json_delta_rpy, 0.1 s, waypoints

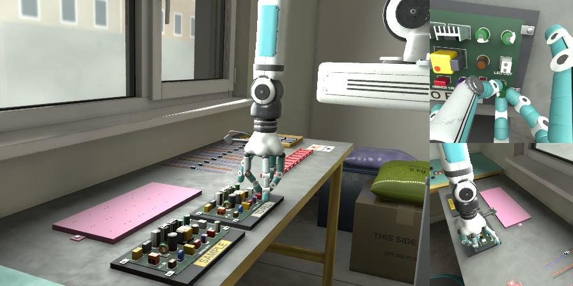R 371 88 26, 0 0 -100, -52 -85 0, 8, tips 0 -11 146, 89 -29 145, 7 10 146, -7 10 146, -94 -30 144. Camera -272 999 348, 66 -73 -18, -74 -67 3

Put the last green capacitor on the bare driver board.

{"arm": {"position": {"x": -0.2, "y": 0.8, "z": -4.8}, "rotation": {"roll": 0.0, "pitch": -0.1, "yaw": 0.5}, "grip": 0.00, "thumb": {"thumb_x": 0.0, "thumb_y": 12.8, "thumb_z": -7.7}, "index": {"index_x": -0.3, "index_y": 0.2, "index_z": 0.1}, "middle": {"middle_x": -6.5, "middle_y": -8.7, "middle_z": -6.2}, "ring": {"ring_x": 6.7, "ring_y": -9.7, "ring_z": -6.6}, "little": {"little_x": 0.2, "little_y": 0.1, "little_z": 0.1}}}
